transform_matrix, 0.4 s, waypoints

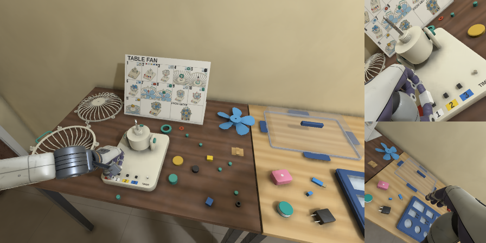R 279 -450 425, 0 0 -100, 100 0 0, 96, tips 15 -12 123, 21 106 124, 4 106 125, -13 107 122, -28 104 102. L 433 304 64, 0 -1 -100, -100 6 0, 10, tips 18 -29 107, 18 -63 109, 6 -45 63, -10 -42 56, -22 -42 51. Base. Head 10 44. Camera 131 14 637, 71 13 -69, 17 -98 0
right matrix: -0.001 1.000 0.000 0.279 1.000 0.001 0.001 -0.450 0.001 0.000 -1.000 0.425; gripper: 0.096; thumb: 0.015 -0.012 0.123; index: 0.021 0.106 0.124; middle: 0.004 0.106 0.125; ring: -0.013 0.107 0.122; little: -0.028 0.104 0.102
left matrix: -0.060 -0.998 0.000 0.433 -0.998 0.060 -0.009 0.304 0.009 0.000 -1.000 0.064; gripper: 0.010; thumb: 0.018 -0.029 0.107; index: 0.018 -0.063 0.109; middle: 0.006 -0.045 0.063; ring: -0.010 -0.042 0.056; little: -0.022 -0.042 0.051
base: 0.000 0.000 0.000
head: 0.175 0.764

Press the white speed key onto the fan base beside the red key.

right matrix: -0.001 1.000 0.000 0.279 1.000 0.001 0.000 -0.450 0.000 0.000 -1.000 0.425
left matrix: -0.003 -1.000 0.001 0.431 -1.000 0.003 -0.003 0.310 0.003 -0.001 -1.000 0.046; gripper: 0.000; thumb: 0.018 -0.037 0.103; index: 0.020 -0.052 0.104; ring: -0.009 -0.041 0.057
